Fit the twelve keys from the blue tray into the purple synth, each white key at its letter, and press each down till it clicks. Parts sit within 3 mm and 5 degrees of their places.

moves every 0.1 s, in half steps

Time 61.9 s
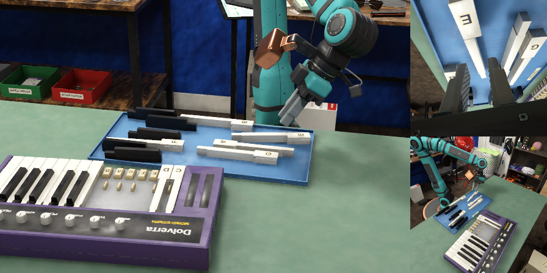C529 R541652540446584500499499400023

hold
hold
hold
hold
R492502501501502498500
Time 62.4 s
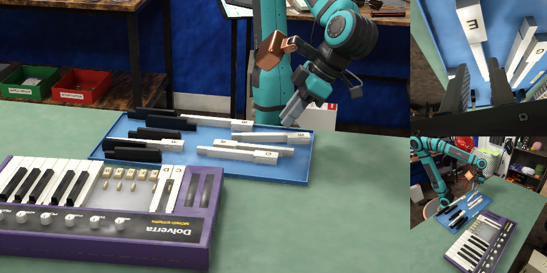C529 R541653541447585500499500400023

R483508500
R473514501
R467518502
R469522503
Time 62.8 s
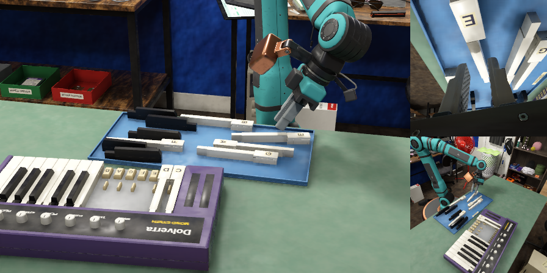C529 R538655541448585501498501400023

R473526503
R481526503
R486524502
R491516503
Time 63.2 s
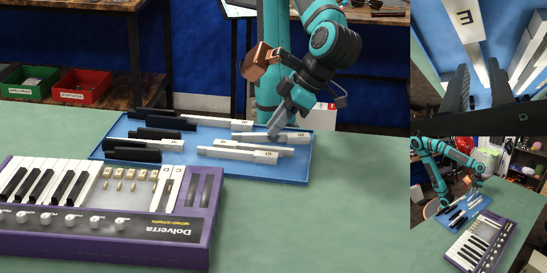C529 R534659541448585501498501400023

R494510501500500500477
hold
R499500502
hold
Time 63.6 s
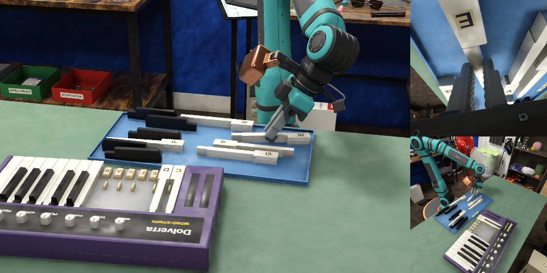C529 R533661541448585502498501400012

R499496502
R500484503
R499470502
R492450494
R478440482499498502500
